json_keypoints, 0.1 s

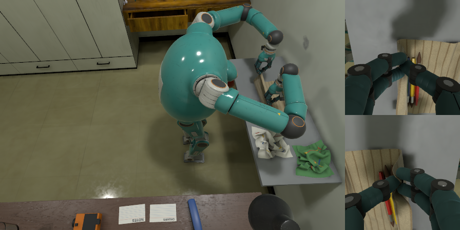R 396 -106 927, 0 -1 -100, -100 0 0, 0, tips 0 -12 144, 12 0 146, -12 0 145. L 392 113 944, 0 -2 -100, 100 0 0, 0, tips 0 6 145, 12 -3 146, -12 -4 147. Base. Camera -124 -741 1840, -3 53 -85, 100 -2 -5
{"right": {"points": [396.3, -104.5, 1046.5, 406.1, -105.6, 926.5, 386.1, -105.5, 926.6], "thumb": [0.0, -12.5, 143.7], "index": [11.5, 0.1, 145.7], "middle": [-11.5, 0.0, 144.7]}, "left": {"points": [391.6, 115.0, 1064.0, 402.0, 112.9, 944.0, 382.0, 112.9, 944.0], "thumb": [0.0, 5.9, 145.0], "index": [11.5, -3.1, 145.7], "middle": [-11.5, -3.7, 147.0]}, "base": [0.0, 0.0, 0.000]}

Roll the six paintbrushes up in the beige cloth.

{"right": {"points": [397.3, -104.5, 1046.0, 407.3, -105.6, 926.0, 386.8, -105.6, 926.0], "thumb": [0.0, 0.8, 137.5], "index": [11.5, -11.2, 140.0], "middle": [-11.5, -9.2, 139.9]}, "left": {"points": [393.1, 115.0, 1062.9, 403.5, 113.0, 943.0, 383.5, 113.0, 942.9], "thumb": [0.0, -10.9, 136.0], "index": [11.5, 7.8, 140.0], "middle": [-11.5, 11.2, 139.8]}}
